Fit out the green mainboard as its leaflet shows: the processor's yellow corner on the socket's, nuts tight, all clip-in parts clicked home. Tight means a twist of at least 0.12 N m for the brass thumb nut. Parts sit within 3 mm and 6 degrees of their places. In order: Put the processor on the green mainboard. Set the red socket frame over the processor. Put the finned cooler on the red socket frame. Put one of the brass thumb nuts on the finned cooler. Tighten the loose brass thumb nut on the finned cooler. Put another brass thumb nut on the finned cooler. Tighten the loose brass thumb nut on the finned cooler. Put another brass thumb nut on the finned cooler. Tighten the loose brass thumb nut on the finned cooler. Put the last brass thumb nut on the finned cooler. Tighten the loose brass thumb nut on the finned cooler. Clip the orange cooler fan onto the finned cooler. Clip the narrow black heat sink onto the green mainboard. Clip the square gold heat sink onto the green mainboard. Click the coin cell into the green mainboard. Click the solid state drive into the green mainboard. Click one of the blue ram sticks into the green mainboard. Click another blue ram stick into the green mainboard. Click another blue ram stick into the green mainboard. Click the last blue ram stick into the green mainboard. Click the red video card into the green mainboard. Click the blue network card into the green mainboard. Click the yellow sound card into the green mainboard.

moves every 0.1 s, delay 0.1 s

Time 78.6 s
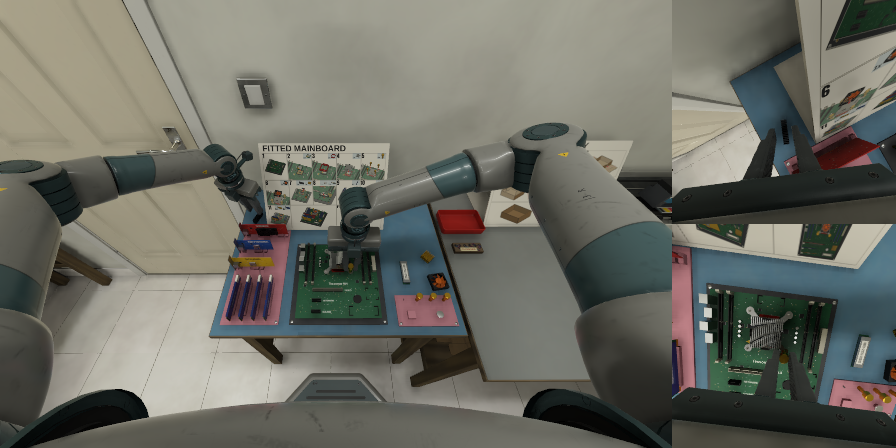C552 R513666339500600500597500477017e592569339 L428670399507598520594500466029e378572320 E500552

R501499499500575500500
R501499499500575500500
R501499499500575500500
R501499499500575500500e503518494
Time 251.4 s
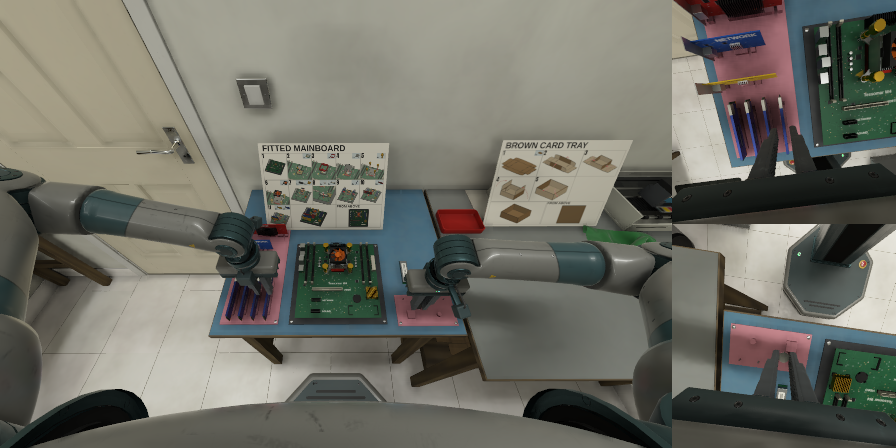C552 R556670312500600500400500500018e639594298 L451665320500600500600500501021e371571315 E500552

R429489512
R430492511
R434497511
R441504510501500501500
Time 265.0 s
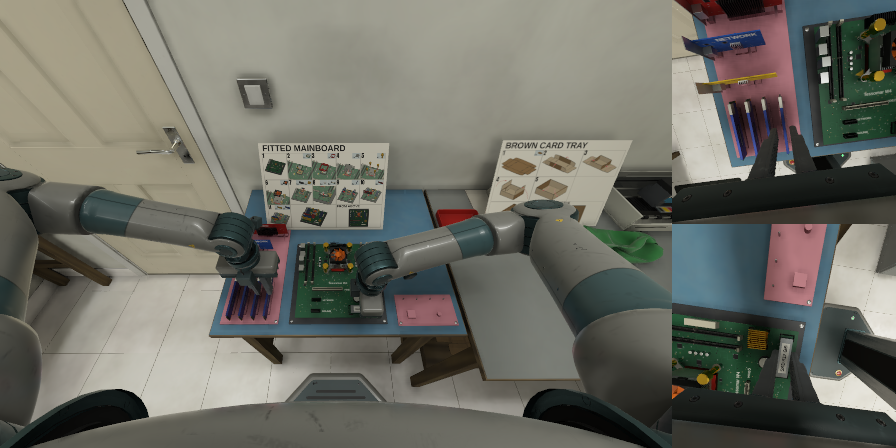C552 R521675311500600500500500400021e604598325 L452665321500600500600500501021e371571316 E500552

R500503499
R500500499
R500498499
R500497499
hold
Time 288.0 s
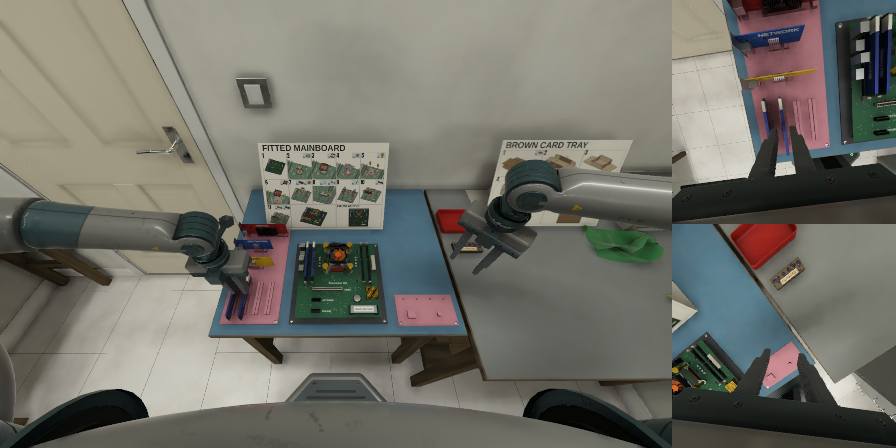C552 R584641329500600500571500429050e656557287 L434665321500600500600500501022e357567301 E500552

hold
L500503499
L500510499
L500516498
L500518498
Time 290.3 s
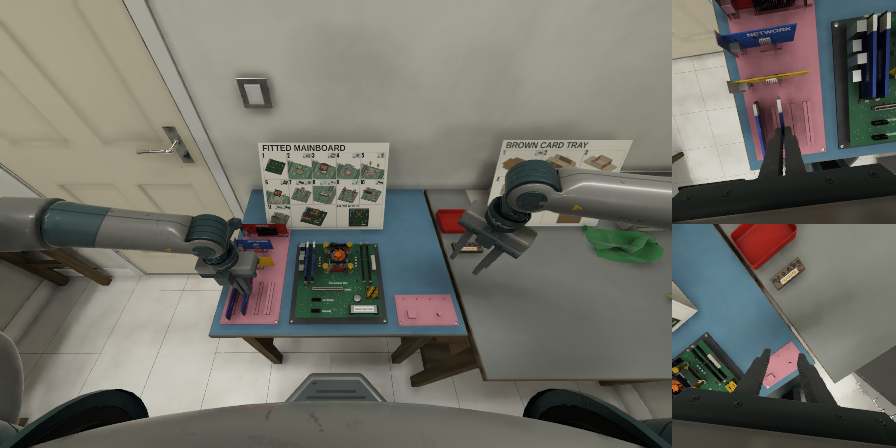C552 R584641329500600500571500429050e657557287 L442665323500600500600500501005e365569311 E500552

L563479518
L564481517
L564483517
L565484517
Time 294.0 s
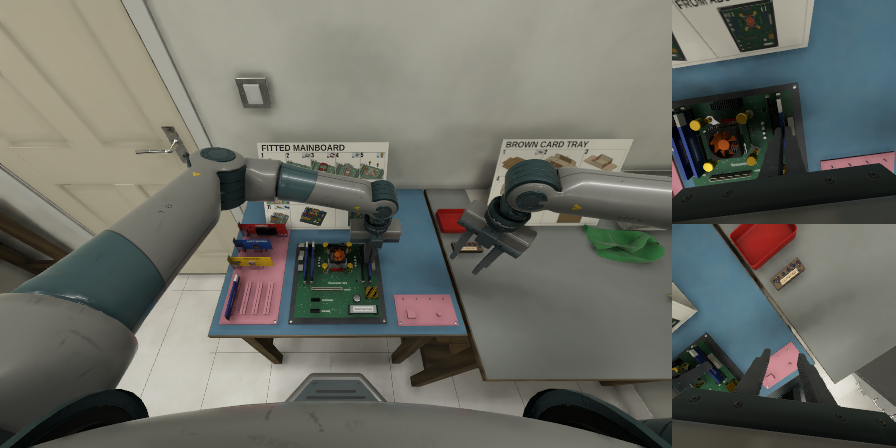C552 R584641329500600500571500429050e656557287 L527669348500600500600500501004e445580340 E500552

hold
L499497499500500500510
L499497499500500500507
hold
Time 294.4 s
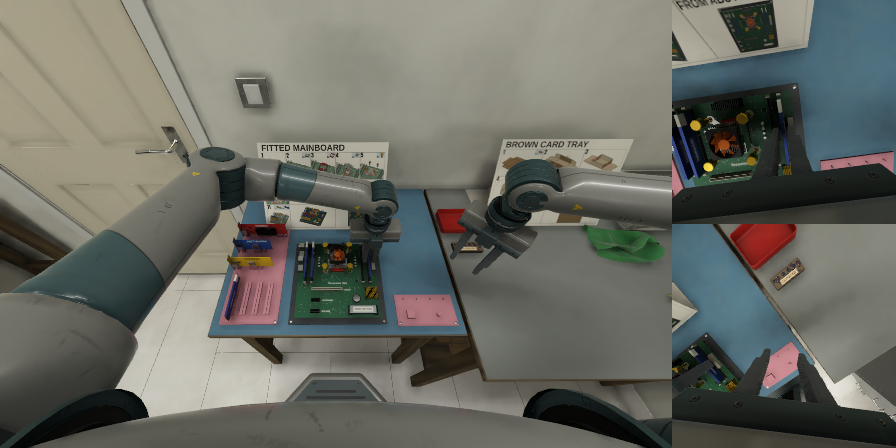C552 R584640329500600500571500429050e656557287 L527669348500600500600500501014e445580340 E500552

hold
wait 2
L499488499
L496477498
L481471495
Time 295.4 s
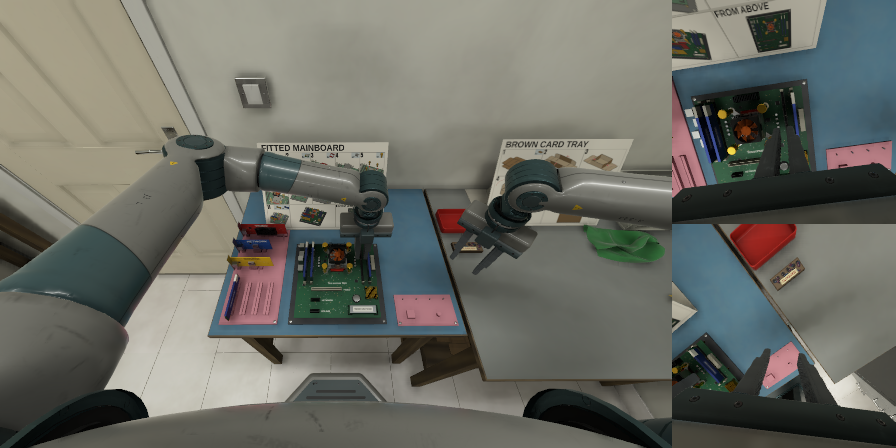C552 R583641329500600500571500429050e656557287 L518660345500600500600500501011e434574342 E500552

L430498480500500501510
L431500480
L430501480
L431501480e435493478
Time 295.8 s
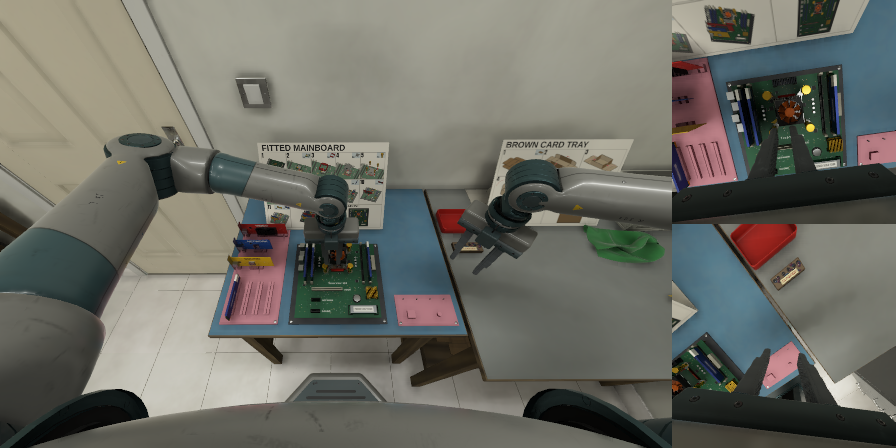C552 R584640329500600500571500429050e656557287 L493659339500600501600500501021e408572337 E500552

L430502480499500500500e436491474
L430503480e436493469
L430503481e437493465
L431504480
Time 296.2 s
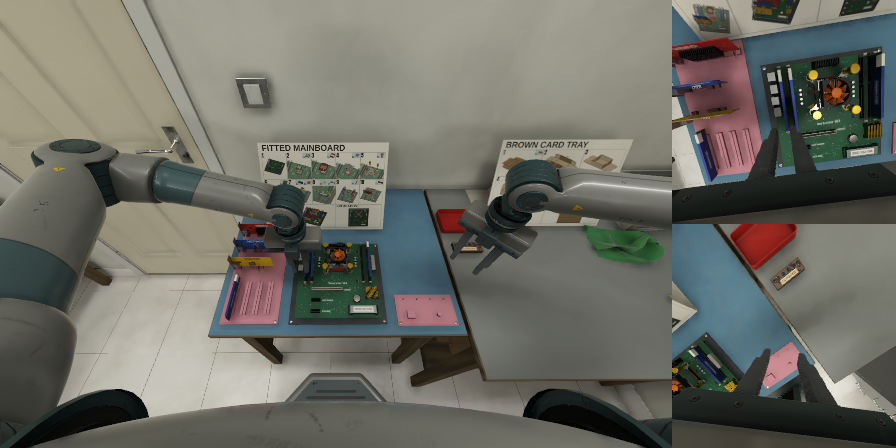C552 R584641329500600500571500429050e656557287 L473660334500600500600500500021e391570330 E500552

L431504480
L431505480
L431505481
L435506482
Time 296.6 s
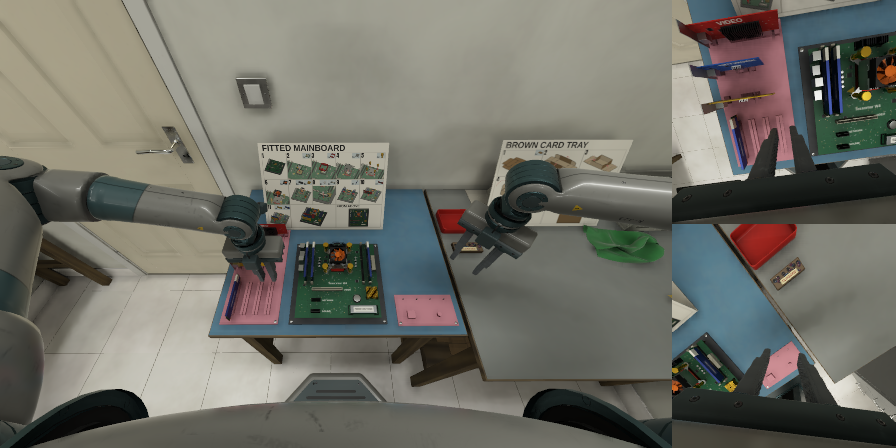C552 R584641329500600500571500429050e656557287 L451661328500600500600500500021e371568316 E500552

L440506483
L452506486e469492461
L464505489e479494471
L479503493
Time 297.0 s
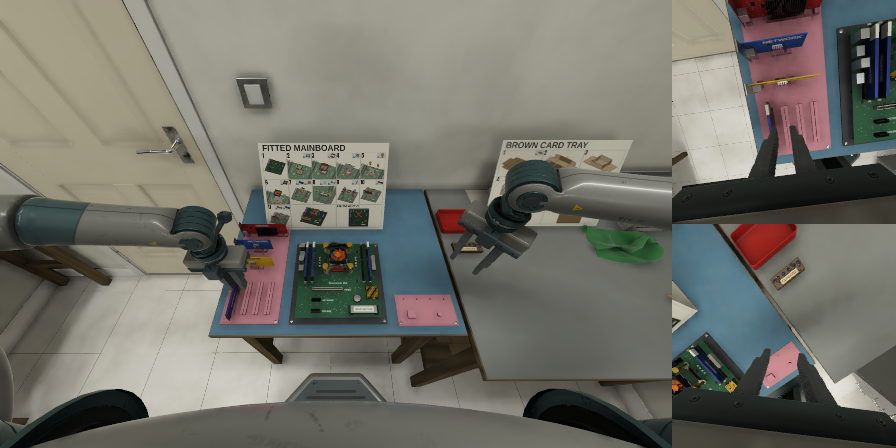C552 R584641329500600500571500429050e657557287 L431664323500600500600500501021e355566299 E500552

L490501497
hold
hold
hold
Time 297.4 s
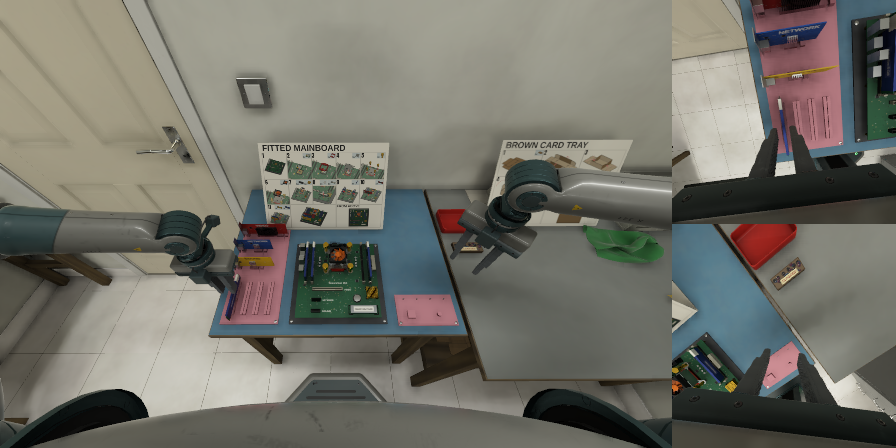C552 R584641329500600500571500429050e657557287 L426664321500600500600500500021e352565295 E500552

L499507498
L500515498
L500519498
L500519498
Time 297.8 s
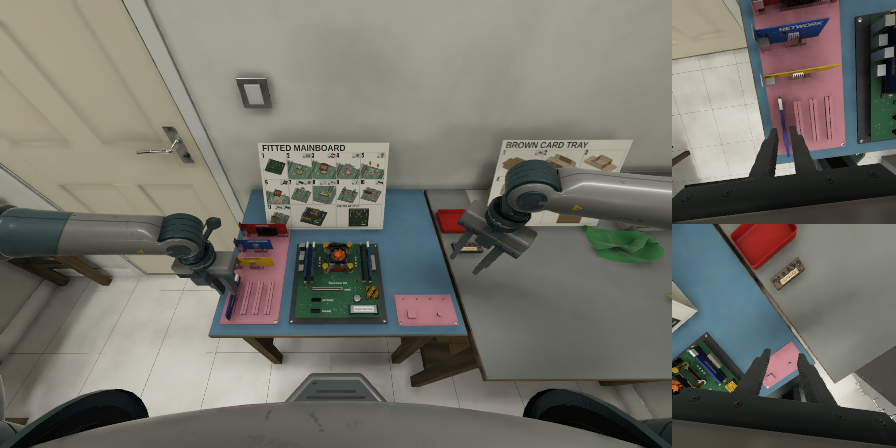C552 R584641329500600500571500429050e656557287 L426667321500600500600500500021e352566295 E500552

L500517499
L500516499
L500511499
hold
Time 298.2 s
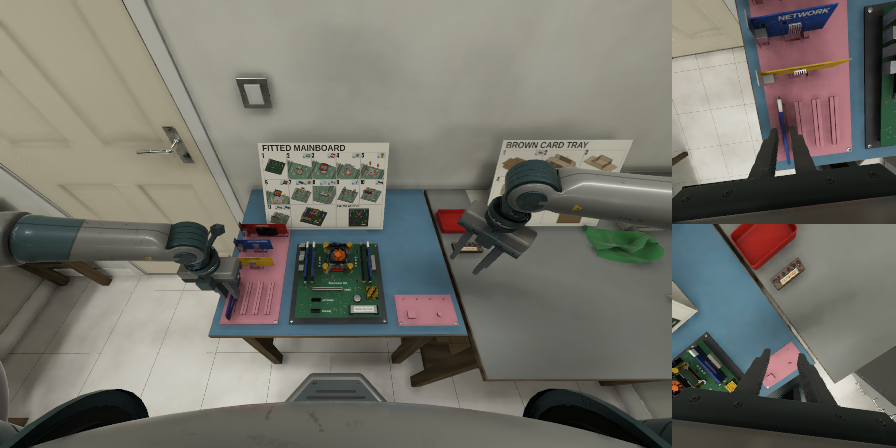C552 R584641329500600500571500429050e657557287 L426674321500600500600500501021e354570296 E500552

hold
hold
L500499499501500500478
hold
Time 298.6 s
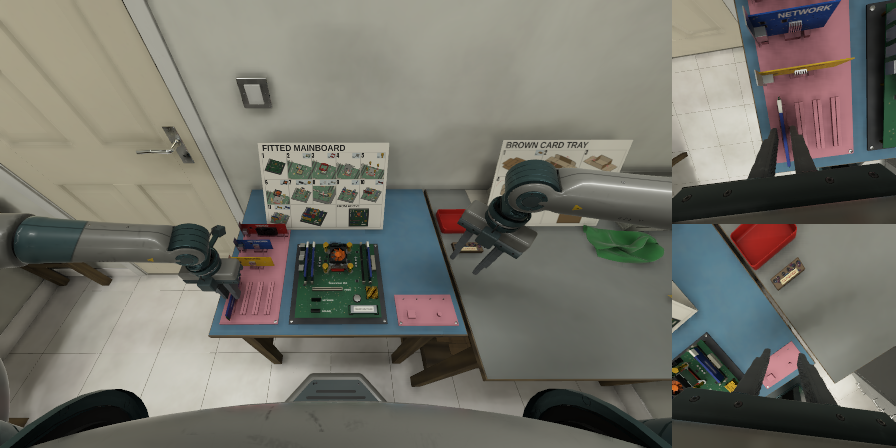C552 R584641329500600500571500429050e657557287 L426674321500600500600500500021e354570296 E500552

hold
hold
hold
hold
L501487499
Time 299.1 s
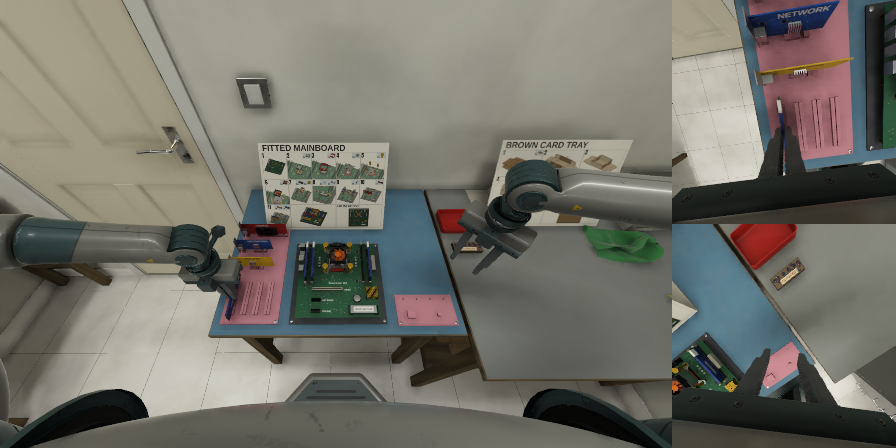C552 R584641329500600500571500429050e656557287 L426674321500600501600500500005e353570295 E500552

L505475500
L520464505
L536461510e522486533
L552463514e537488549
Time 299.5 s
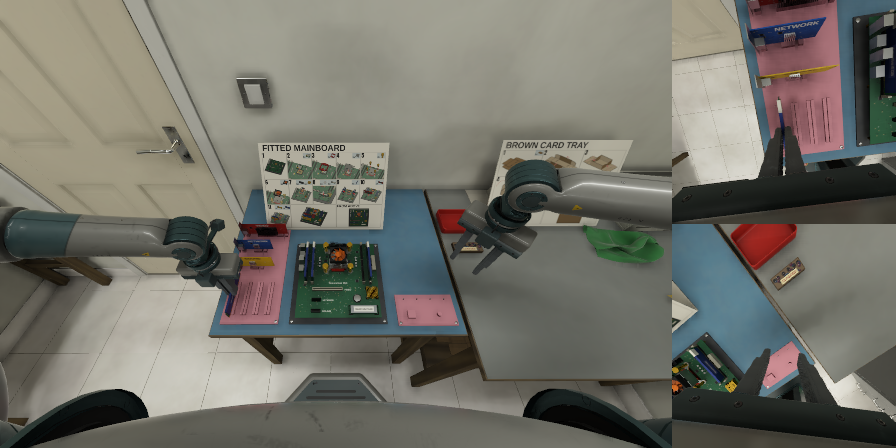C552 R584640329500600500571500429050e657557288 L431665322500600501600500501005e356567299 E500552

L561467517
L567473517
L569477518
L570480518
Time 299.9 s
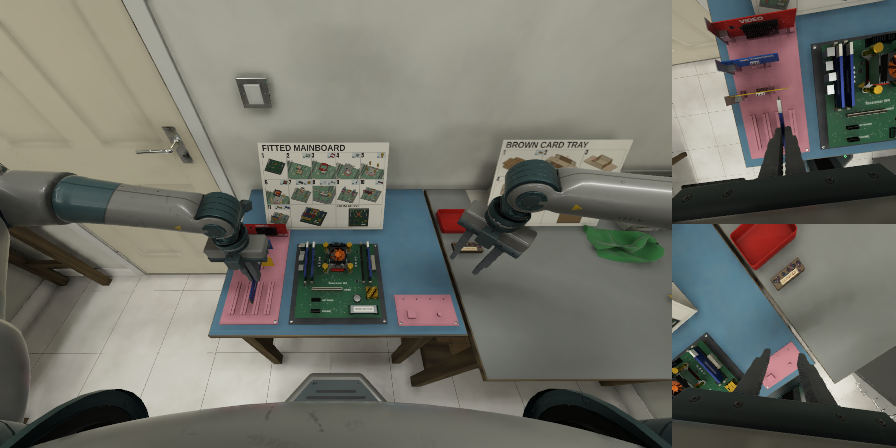C552 R584641329500600500571500429050e656557287 L449656327499600500600501500005e366564312 E500552

L570482518e564496547
L570485518e566497542
L571488519e568497538
L571491519
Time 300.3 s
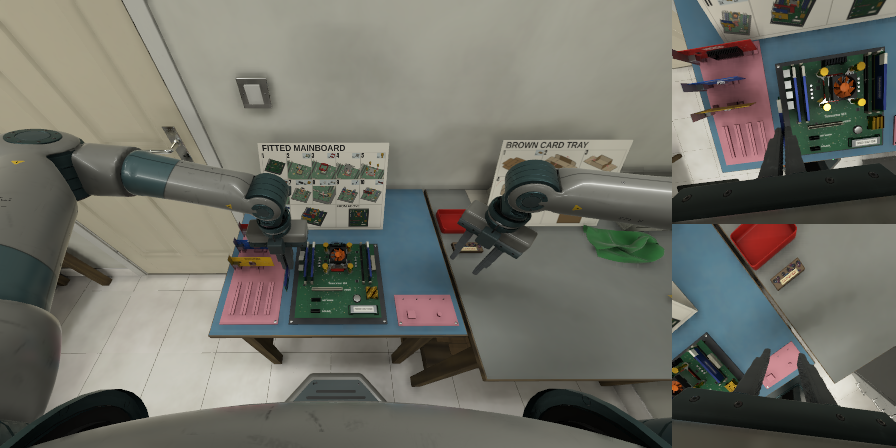C552 R584641329500600500571500429050e656557287 L474651334499600500600501501005e392564332 E500552

L571493519
L571496519
L571500519
L571507519
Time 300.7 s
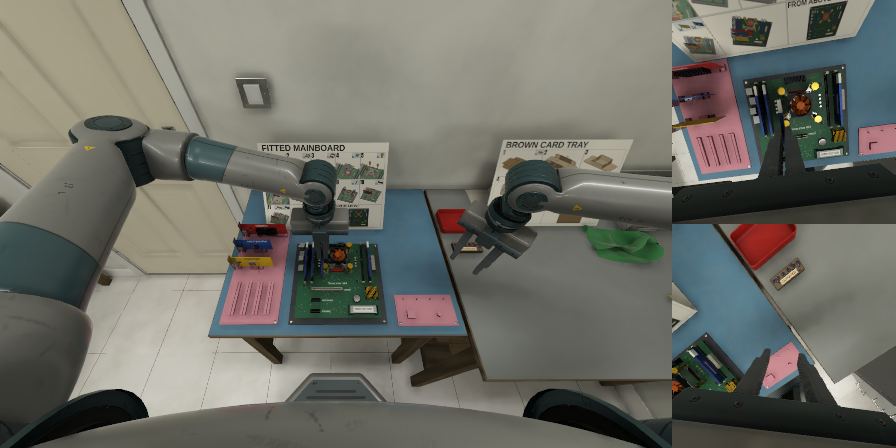C552 R584641329500600500571500429050e656557287 L498649341499600500600501501005e415564340 E500552

L568513518
L559524516
L546534512
L528537508
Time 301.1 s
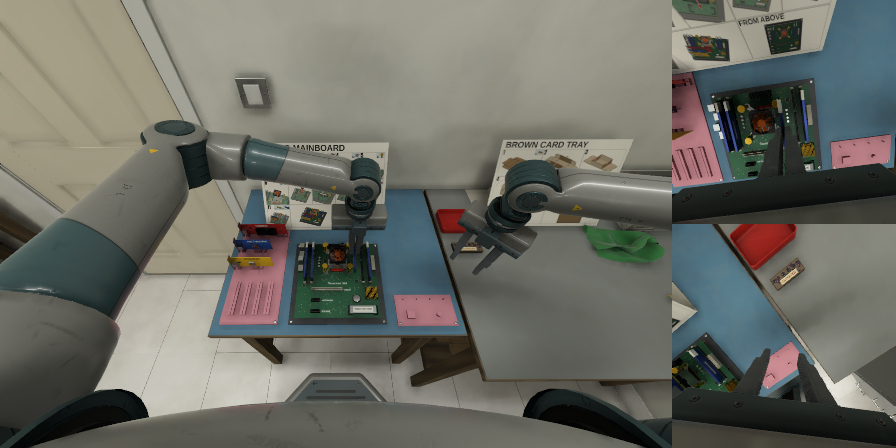C552 R584641329500600500571500429050e656557287 L516654346499600500600501501005e432568343 E500552

L513534503
L503522501
L499512499
hold
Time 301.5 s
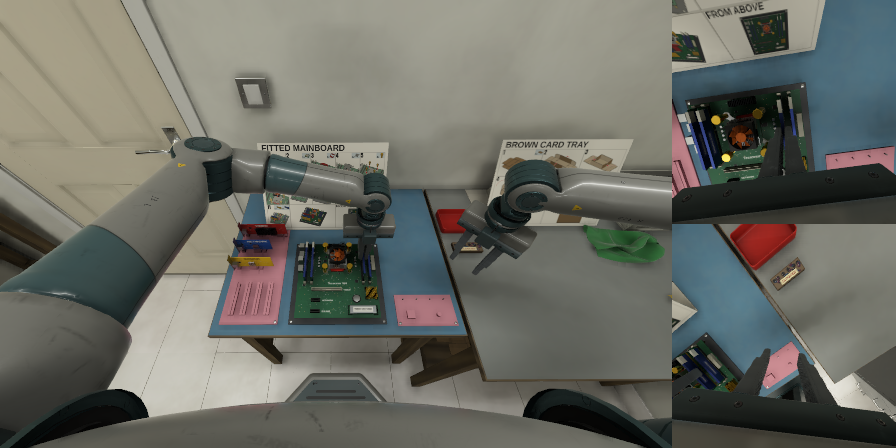C552 R584641329500600500571500429050e656557287 L522665348500600500600500501005e440575342 E500552

hold
hold
hold
L498502499
L498506499
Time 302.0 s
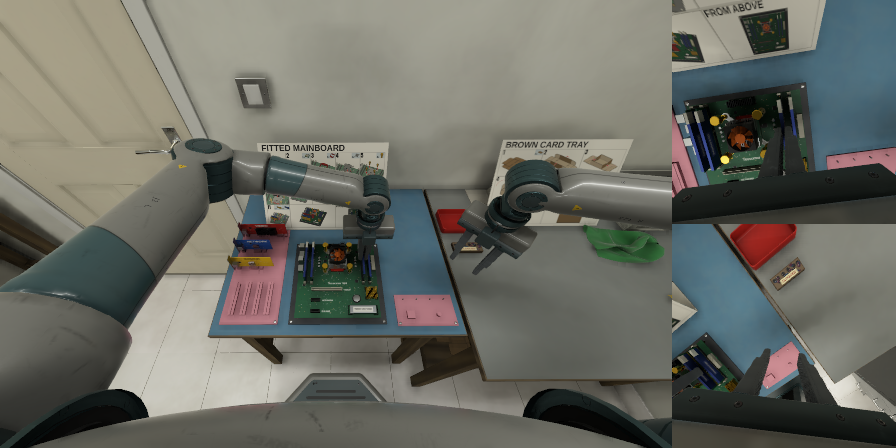C552 R584641329500600500571500429050e656557287 L522665348500600501600500500005e440576341 E500552

L499509499
L499510499
L499509499
L499511499
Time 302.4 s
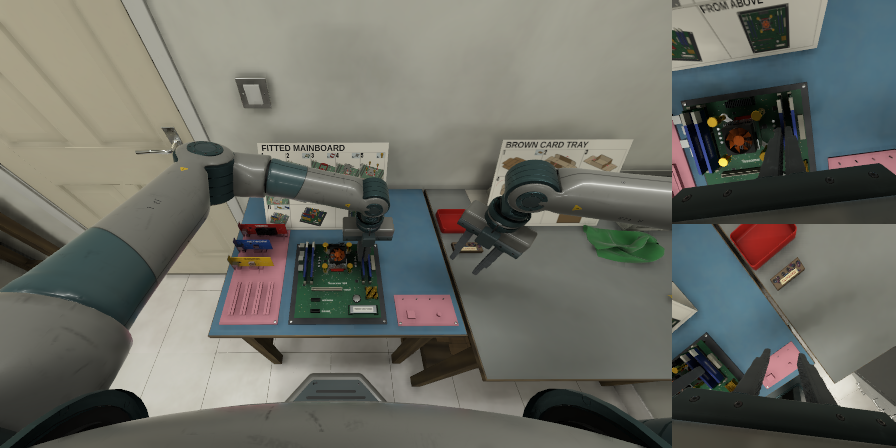C552 R584641329500600500571500429050e656557287 L522667348500600501600500500005e440577341 E500552

L499511499
L499512499
hold
hold
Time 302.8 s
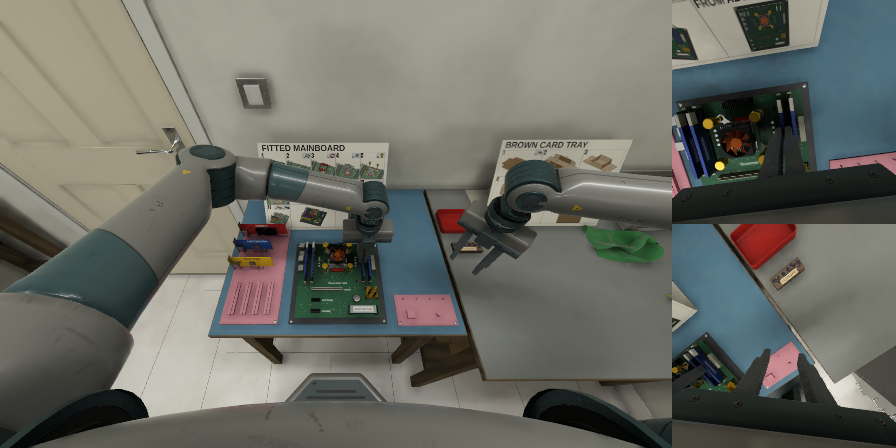C552 R584641329500600500571500429050e656557288 L522670348500600501600500500005e441579341 E500552

L498505499
L498502499
L498500499
L498497499
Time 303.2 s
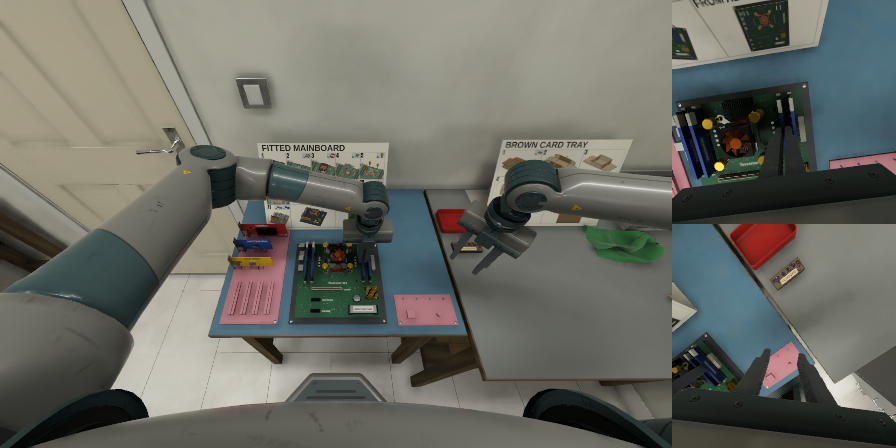C552 R584641329500600500571500429050e656557288 L522670348500600501600500500004e440579341 E500552

hold
hold
hold
L497497499
L497498499
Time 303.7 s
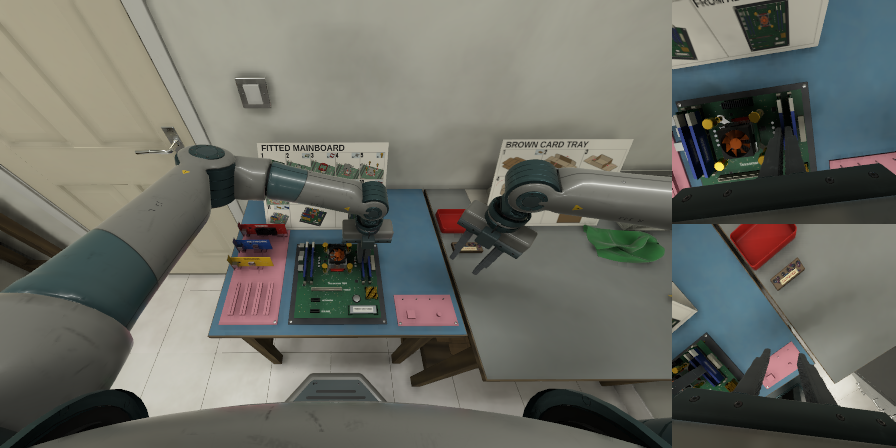C552 R584641328500600500571500429050e656557287 L522670348500600501600500500004e440579341 E500552

L496498499
L496498499500500501510
L496498499500500501507
hold
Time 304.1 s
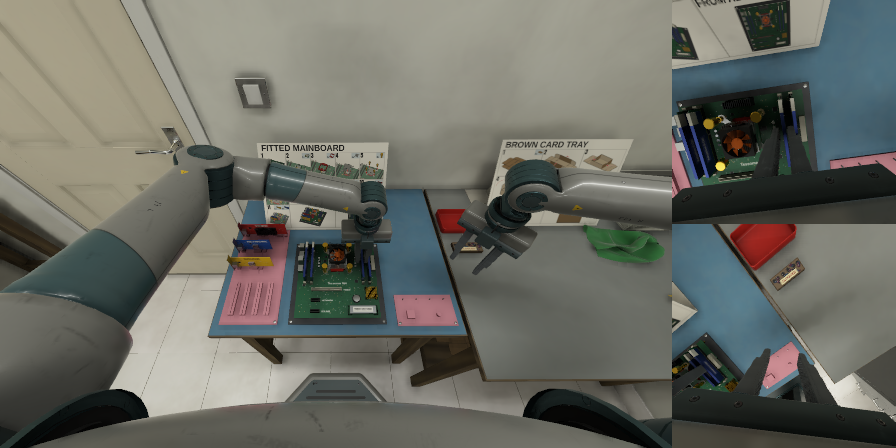C552 R584641329500600500571500429050e656557287 L521670348500600501600500501014e439579341 E500552

hold
hold
hold
hold
L499487499
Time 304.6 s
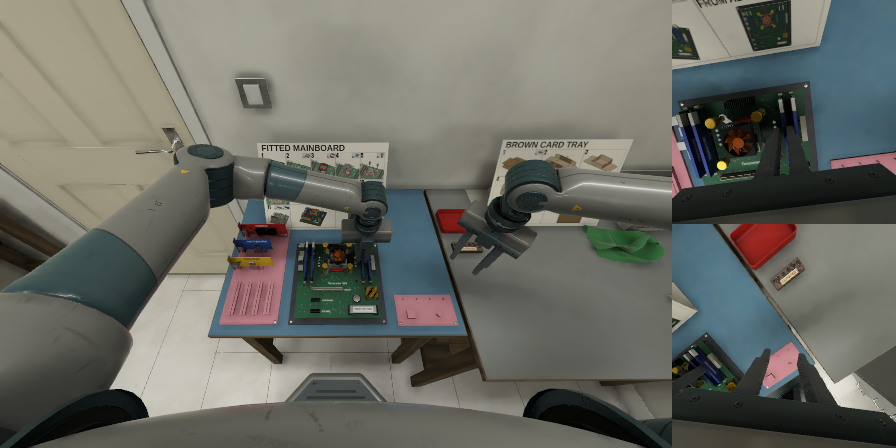C552 R584641329500600500571500429050e656557287 L521670348500600501600500500012e439579341 E500552

L497475500500499500500
L482467506500492500500
L465468512500483500500
L447475519500473500500
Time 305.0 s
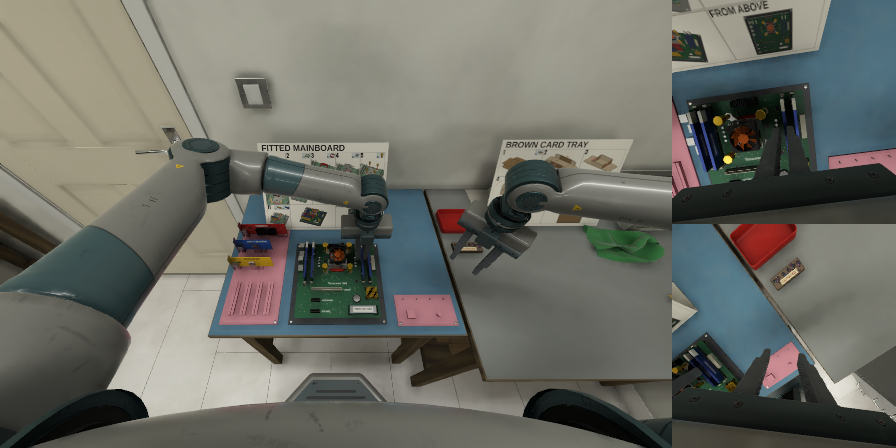C552 R584641329500600500571500429050e656557287 L520664348500600501600500502012e437575342 E500552

L437481523500466500510
L433486524499460500500
L432489525499457500500e441492488
L432491525500456500500e444492486
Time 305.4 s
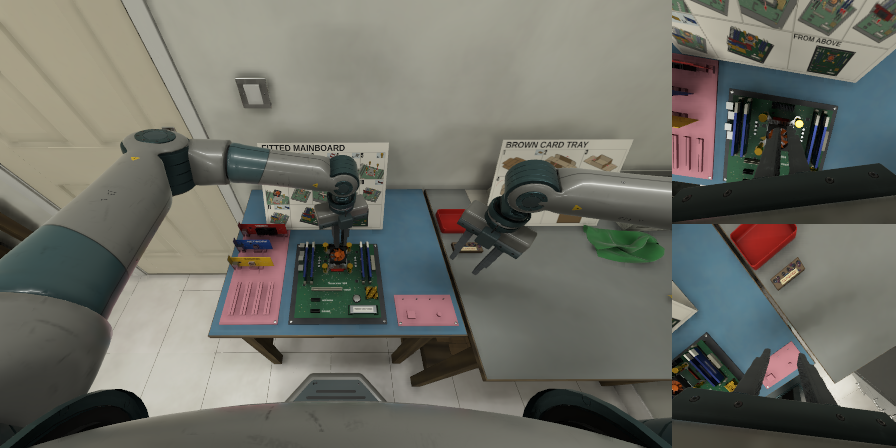C552 R584641329500600500571500429050e656557287 L502657356500600501593500536012e420571340 E500552

L432493526500455500500
L431494526500455500500
L431495525500456500500
L430496525500457500500
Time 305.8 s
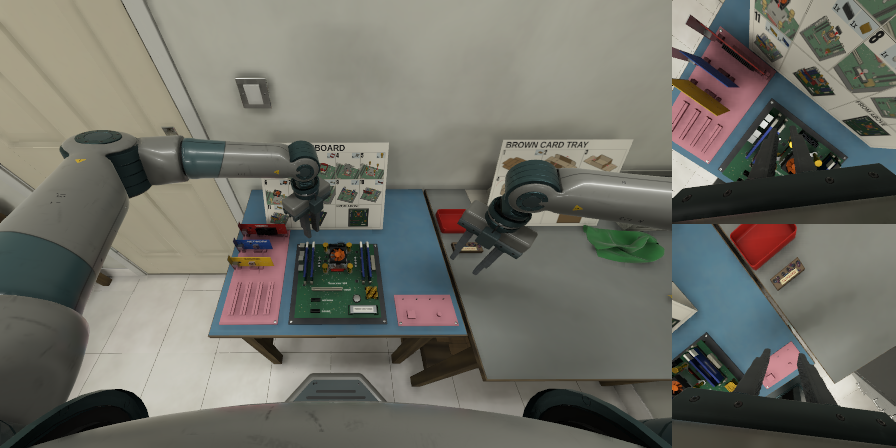C552 R584641329500600500571500429050e656557287 L480654364500600500564500577022e402568335 E500552

L432497525500459500500
L435497524500463500500
L440499522500468501500
L450500518500477501500
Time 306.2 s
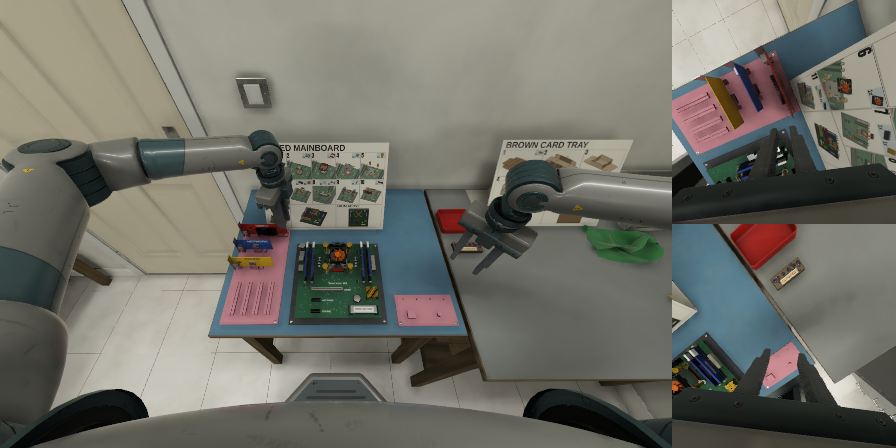C552 R584641329500600500571500429050e656557287 L455653374500600499517501599022e385568327 E500552

L462501513500486501500
L477501508501493500500
hold
hold
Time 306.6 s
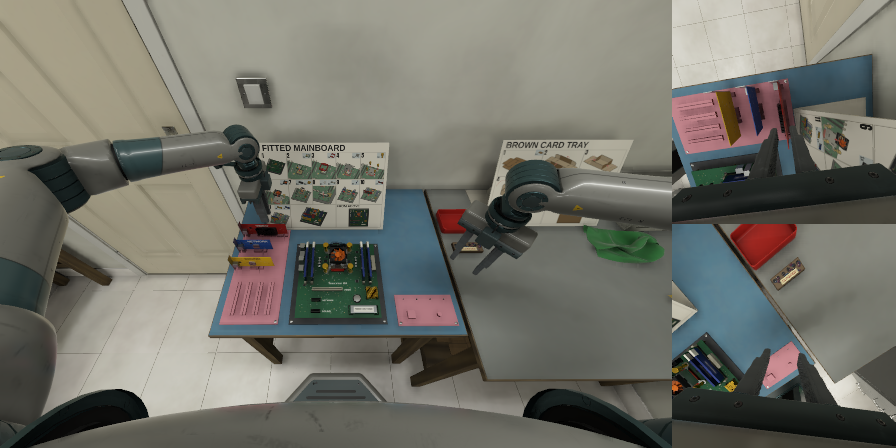C552 R584641329500600500571500429050e657557287 L444654378500600499500501600022e380568324 E500552

hold
hold
L499507498
L499514498
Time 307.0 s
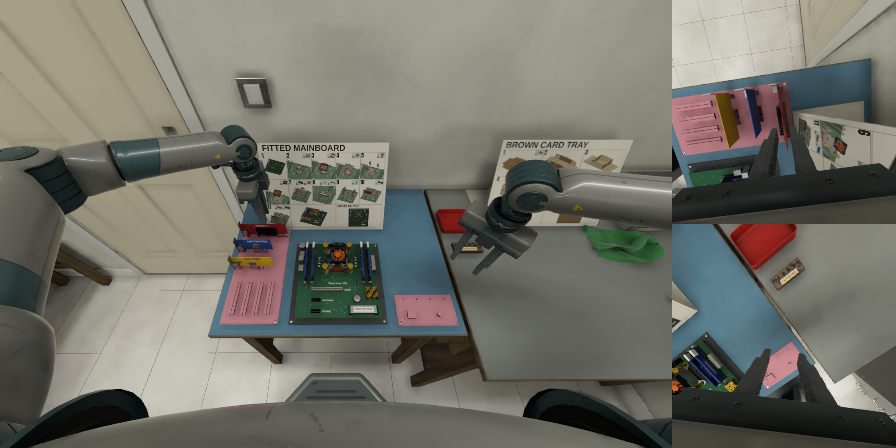C552 R584641329500600500571500429050e656557287 L443654378500600500500500600022e380568324 E500552

L499518498
L499518498
L499517499
L500517499e505506502
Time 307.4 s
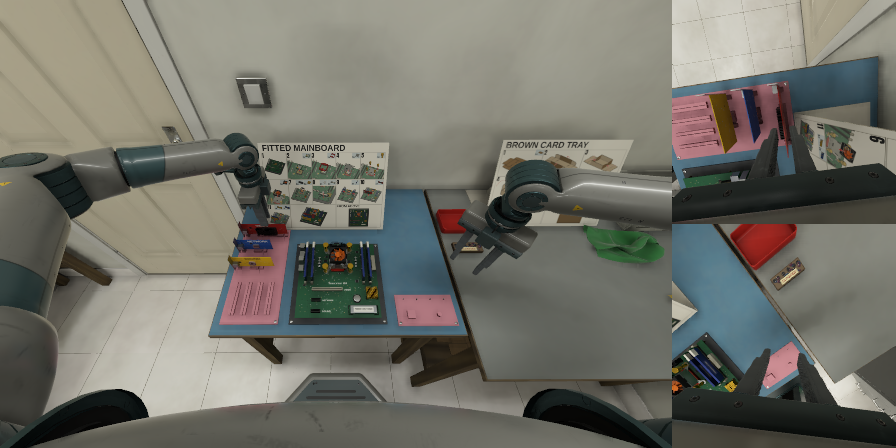C552 R584641329500600500571500429050e656557287 L443660378500600500500500600022e381571323 E500552

L500517499
L500515499
L500511499
L500505499
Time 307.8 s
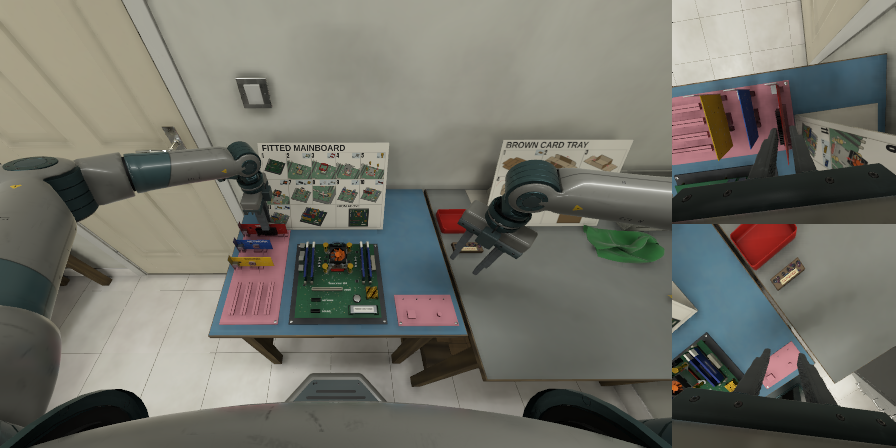C552 R584641329500600500571500429050e656557287 L443665378500600500500500600022e382573324 E500552

hold
hold
L499499499500500500478
hold
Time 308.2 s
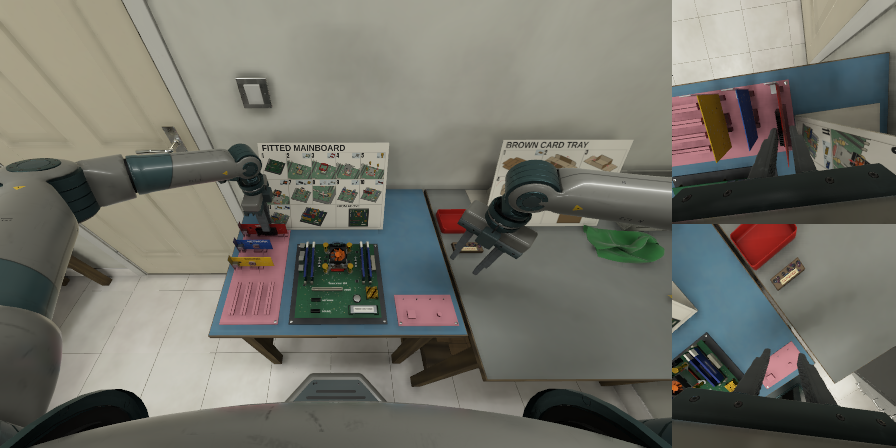C552 R584641329500600500571500429050e656557287 L443666378500600500500500600001e382573324 E500552

hold
hold
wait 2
L500487498
L501474497
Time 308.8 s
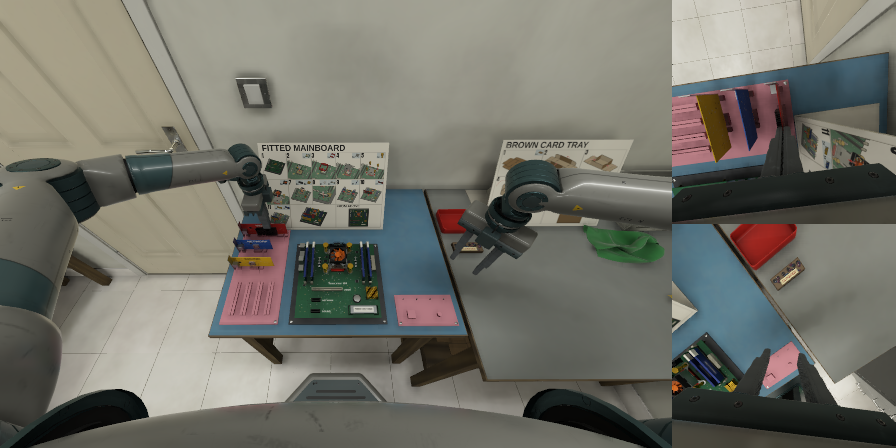C552 R584641329500600500571500429050e656557287 L443666378500600500500500600001e382573324 E500552

L508458490
L517451481
L529454468
L538462459
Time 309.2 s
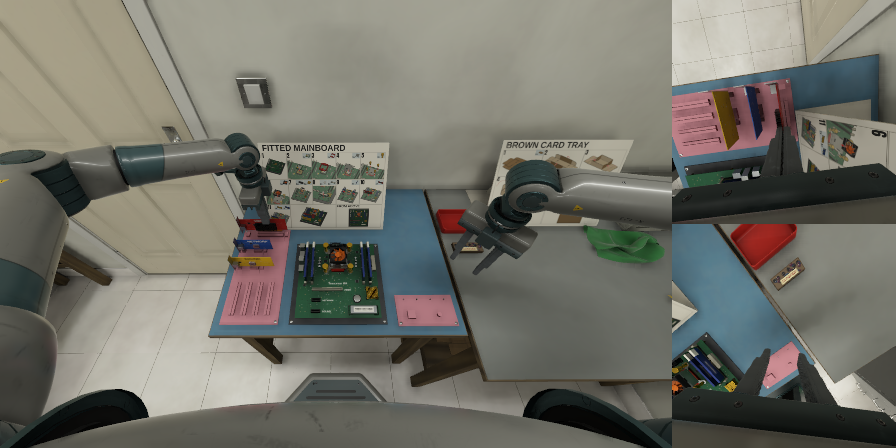C552 R584641328500600500571500429050e657557287 L446654375500600500500500600001e380567324 E500552

L546471452
L549478449
L550484447
L551490446e528500517
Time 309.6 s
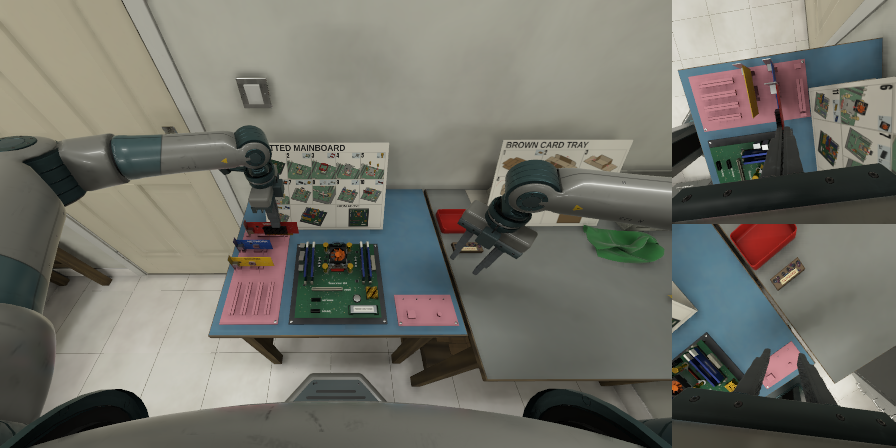C552 R584641329500600500571500429050e656557287 L459645362500600500500500600001e383564326 E500552

L551495445
L551500445
L551507446
L549514448
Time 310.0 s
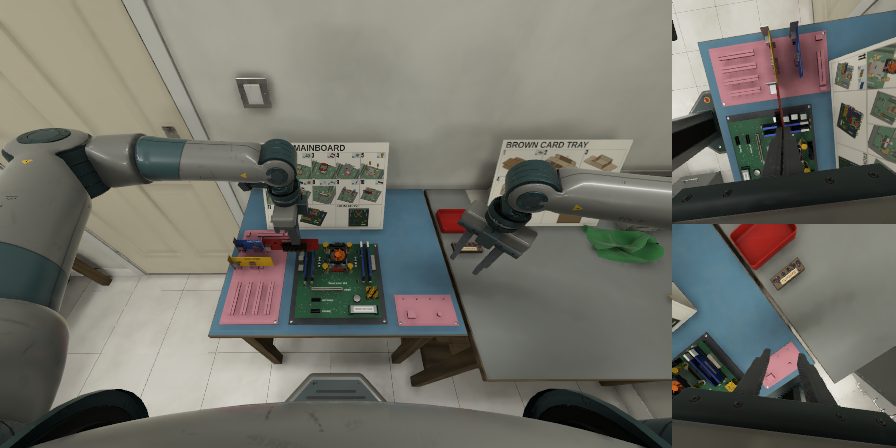C552 R584641329500600500571500429050e656557287 L476643345500600501500499600001e393565332 E500552

L544523453
L536530460
L524533472
L514530483
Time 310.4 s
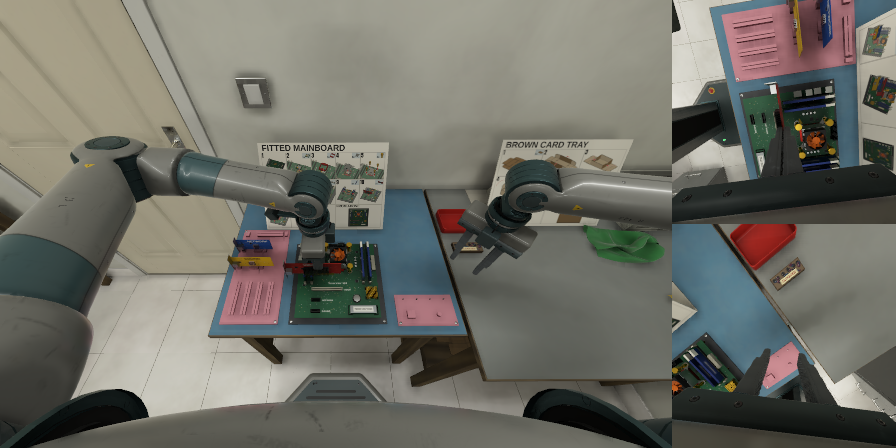C552 R584641329500600500571500429050e656557287 L491650330499600500500500600001e407573337 E500552

L506520492
hold
hold
L499500499
